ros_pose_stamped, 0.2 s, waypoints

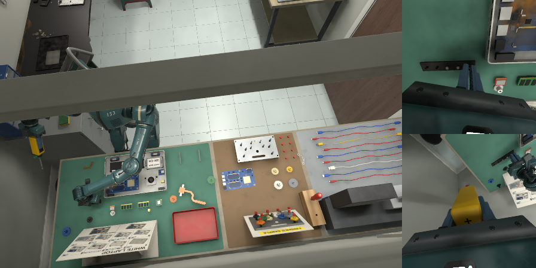R 336 -289 350, 58 -8 -81, 14 99 0, 42. L 528 -34 33, 0 0 -100, -2 100 0, 5. Base. Camera 650 662 1529, -39 -10 -92, -16 99 -3
right_pose: {position: {x: 0.3361, y: -0.2888, z: 0.3502}, orientation: {x: 0.068, y: 0.950, z: -0.021, w: 0.305}}
right_gripper: {position: 0.0418}
left_pose: {position: {x: 0.5277, y: -0.0341, z: 0.0335}, orientation: {x: -0.011, y: 1.000, z: 0.001, w: 0.001}}
left_gripper: {position: 0.0052}
base: {forward: 0.0000, left: 0.0000, turn_left: 0.000}

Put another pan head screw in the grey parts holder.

right_pose: {position: {x: 0.3360, y: -0.2887, z: 0.3512}, orientation: {x: 0.068, y: 0.949, z: -0.021, w: 0.306}}
right_gripper: {position: 0.0320}
left_pose: {position: {x: 0.5276, y: -0.0341, z: 0.0284}, orientation: {x: -0.011, y: 1.000, z: 0.001, w: 0.001}}
left_gripper: {position: 0.0051}
base: {forward: 0.0000, left: 0.0001, turn_left: 0.000}
